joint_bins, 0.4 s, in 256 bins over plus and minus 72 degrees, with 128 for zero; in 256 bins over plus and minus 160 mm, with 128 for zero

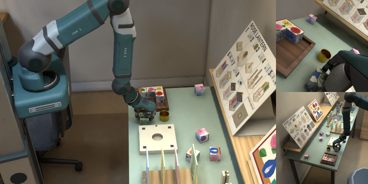R joints 2 55 132 -38 16, 454 9 27, -7 17 -98, 96 -26 -11, 23, tips 16 19 124, 16 70 126, 7 44 69. Torso joints 752. Base. Camera 107 -1202 1129, 20 77 -60, 96 -29 -4

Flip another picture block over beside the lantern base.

124 127 126 133 83 21 128 128 128 128 128 128 128 128 128 128 128 128 128
